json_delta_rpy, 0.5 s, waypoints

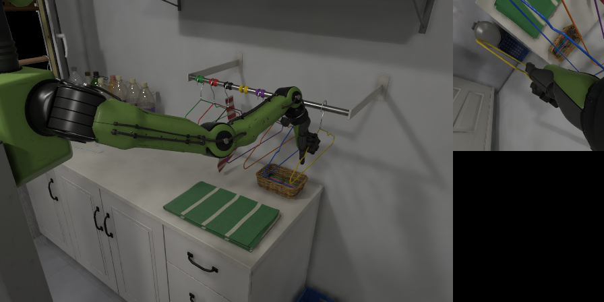R 596 -627 1232, -1 -90 -44, 44 39 -81, 0, tips 54 100 78, 23 46 56, 5 45 53, -12 42 47. Base. Camera -416 -718 1733, 82 35 -46, 40 -92 2

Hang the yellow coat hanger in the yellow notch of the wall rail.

{"arm": {"position": {"x": 14.0, "y": 23.0, "z": 20.0}, "rotation": {"roll": 1.9, "pitch": -0.4, "yaw": 1.0}, "thumb": {"thumb_x": 0.5, "thumb_y": 0.3, "thumb_z": -0.2}, "index": {"index_x": 0.3, "index_y": 2.4, "index_z": -0.2}, "middle": {"middle_x": 0.0, "middle_y": 1.9, "middle_z": -0.4}, "ring": {"ring_x": -0.6, "ring_y": 2.0, "ring_z": -0.2}}}
